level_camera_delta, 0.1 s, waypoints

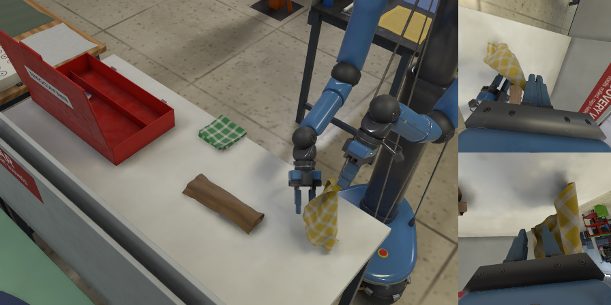R 266 1198 908, 2 66 -75, 100 0 2, 32. L 336 989 842, -36 85 -39, -57 -52 -63, 3. Base. Camera 1305, 2 72 69, 100 -3 0

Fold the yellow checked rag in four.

R500503486501500501500 L501500499500500500503 B500500500
